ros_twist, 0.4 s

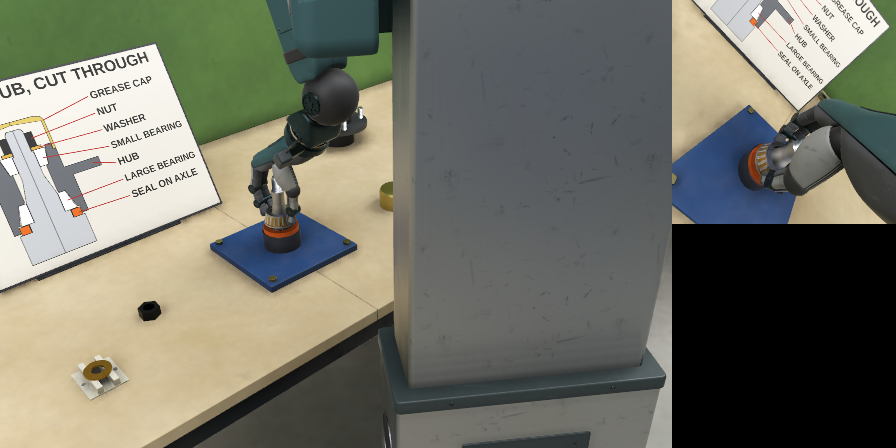R 319 240 73, 0 0 -100, 76 64 0, 38, tips 16 19 124, 24 71 125, 6 72 125. Base. Camera -648 213 599, 86 -5 -50, -9 -99 -5

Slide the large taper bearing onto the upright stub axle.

twist: {linear: {x: -0.001, y: 0.000, z: -0.016}, angular: {x: 0.00, y: 0.00, z: 0.00}}
gripper: {position: 0.037}
thumb: {thumb_x: -0.004, thumb_y: -0.054, thumb_z: 0.010}
index: {index_x: 0.003, index_y: 0.022, index_z: 0.004}
middle: {middle_x: 0.000, middle_y: 0.026, middle_z: 0.007}
cmd_vel: {linear: {x: 0.000, y: 0.000}, angular: {z: 0.000}}
